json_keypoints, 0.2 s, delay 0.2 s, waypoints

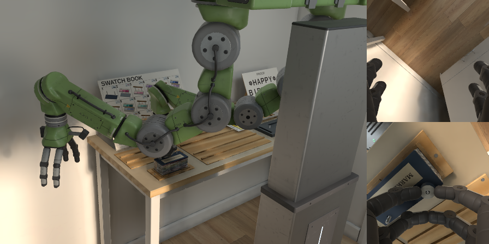R 446 119 53, 5 -4 -100, 60 80 0, 14, tips 18 -15 131, 18 15 131, -18 6 130, -18 -5 130. L 381 510 144, 0 0 -100, -72 69 0, 126, tips 18 72 147, 18 -72 147, -18 -71 147, -18 71 147. Base. Camera -583 791 711, 74 -55 -39, -59 -81 4
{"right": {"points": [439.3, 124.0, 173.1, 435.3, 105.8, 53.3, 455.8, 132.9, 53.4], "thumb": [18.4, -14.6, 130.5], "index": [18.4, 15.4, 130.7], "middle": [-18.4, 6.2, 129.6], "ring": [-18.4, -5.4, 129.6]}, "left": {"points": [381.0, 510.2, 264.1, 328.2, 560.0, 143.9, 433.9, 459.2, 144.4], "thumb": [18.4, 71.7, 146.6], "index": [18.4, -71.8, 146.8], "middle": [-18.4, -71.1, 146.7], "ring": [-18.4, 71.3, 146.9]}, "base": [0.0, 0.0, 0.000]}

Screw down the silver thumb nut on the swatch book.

{"right": {"points": [435.3, 119.6, 172.3, 430.1, 108.3, 52.5, 448.4, 116.3, 52.6], "thumb": [18.4, -14.6, 129.5], "index": [18.4, 14.3, 130.8], "middle": [-18.4, 5.2, 129.6], "ring": [-18.4, -4.4, 129.6]}, "left": {"points": [381.5, 509.9, 264.0, 328.9, 560.3, 143.9, 433.7, 458.4, 144.1], "thumb": [18.4, 71.7, 146.7], "index": [18.4, -71.7, 146.9], "middle": [-18.4, -70.8, 146.8], "ring": [-18.4, 71.2, 147.0]}, "base": [0.1, -0.3, 0.000]}
